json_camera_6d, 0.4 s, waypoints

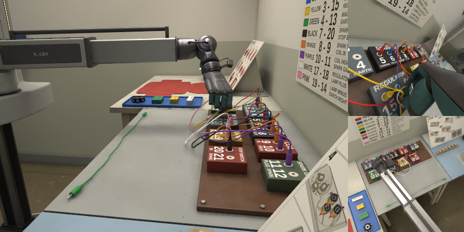R 157 -8 853, 2 95 30, 28 29 -92, 0, tips 18 40 103, 20 51 102, 6 33 81, -8 30 73, -17 30 64. Base. Camera 314, -2 -95 -30
{"arm": {"position": [0.157, -0.008, 0.853], "rotation": [0.960, -0.099, 0.262, 0.280, 0.288, -0.916], "gripper": 0.000, "thumb": [0.018, 0.040, 0.103], "index": [0.020, 0.051, 0.102], "middle": [0.006, 0.033, 0.081], "ring": [-0.008, 0.030, 0.073], "little": [-0.017, 0.030, 0.064]}, "base": [0.000, 0.000, 0.000]}

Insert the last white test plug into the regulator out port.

{"arm": {"position": [0.151, -0.076, 0.824], "rotation": [0.960, -0.099, 0.262, 0.280, 0.288, -0.916], "gripper": 0.000, "thumb": [0.018, 0.049, 0.097], "index": [0.022, 0.042, 0.095], "middle": [0.007, 0.032, 0.075], "ring": [-0.008, 0.028, 0.067], "little": [-0.016, 0.029, 0.060]}, "base": [0.000, 0.000, 0.000]}
